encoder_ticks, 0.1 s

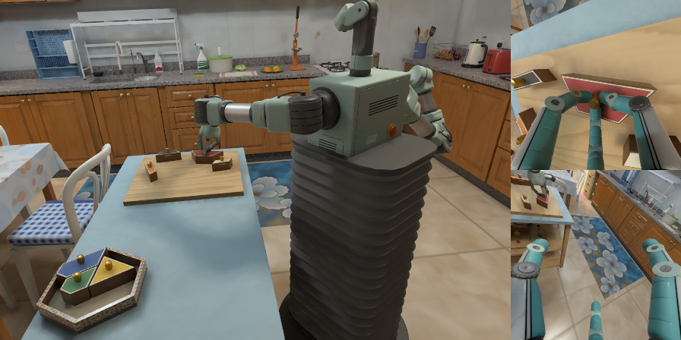R joints -21 39 80 143 -113 106 -124, 287 -418 293, 86 31 -40, 30 -95 -9, 142, tips 0 -82 147, 71 41 147, -71 41 147. L joints 84 22 -98 66 -136 81 -74, 696 185 77, 38 12 -92, -16 -97 -20, 13, tips 0 15 145, 13 -8 146, -11 -7 145. Torso joints 385. Base. Camera -600 888 665, 72 -55 -43, -62 -78 -4
1813,2496,2962,3670,760,3256,633,142,0,-82,147,71,41,147,-71,41,147,3008,2299,934,2798,498,2975,1204,13,0,15,145,13,-8,146,-11,-7,145,385,0,0,2048

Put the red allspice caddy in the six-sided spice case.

1813,2496,2962,3670,760,3256,633,142,0,-82,147,71,41,147,-71,41,147,3017,2300,933,2802,502,2983,1200,1,0,3,139,-3,2,136,2,3,137,385,0,0,2048
